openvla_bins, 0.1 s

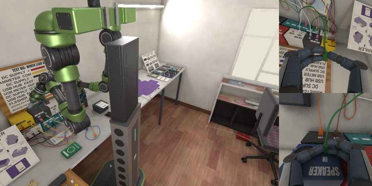R -587 65 1497, -11 83 54, -43 45 -78, 4, tips 0 -11 127, 12 10 130, -12 9 131. L -687 94 1005, -44 64 63, -39 50 -77, 6, tips 0 12 127, 12 -11 129, -12 -11 130. Base. Camera 1757, 2 -86 -50

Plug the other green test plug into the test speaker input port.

128 128 128 128 128 128 0 128 122 131 128 135 130 128 135 130 128 128 128 128 128 128 0 128 128 128 128 128 128 128 128 128 128 128 128
